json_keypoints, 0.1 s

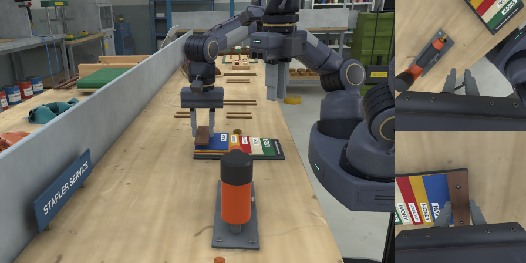R 501 103 52, 0 0 -100, 100 3 0, 35. L 332 305 211, 0 0 -100, -76 -65 0, 16. Base. Camera 415 1030 388, 10 -94 -34, -99 -10 -2
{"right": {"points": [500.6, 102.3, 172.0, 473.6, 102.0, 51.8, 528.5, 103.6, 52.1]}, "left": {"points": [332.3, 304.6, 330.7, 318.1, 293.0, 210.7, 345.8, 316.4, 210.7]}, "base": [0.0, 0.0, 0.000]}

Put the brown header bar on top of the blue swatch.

{"right": {"points": [500.7, 103.3, 169.2, 477.9, 103.2, 49.1, 524.2, 104.2, 49.2]}, "left": {"points": [332.5, 304.4, 330.6, 318.3, 292.9, 210.7, 345.9, 316.4, 210.6]}, "base": [0.0, 0.2, 0.000]}
